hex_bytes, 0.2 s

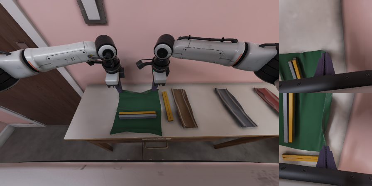R 84 409 351, 0 99 14, -2 -14 99, 2. L -112 409 342, -1 99 13, -2 -13 99, 2. Base. Head 0 52. Camera 1273, 0 79 61, 100 0 0

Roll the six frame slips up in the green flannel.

800800800800800800F9E8007FF8007F08007FFF93800800800800800
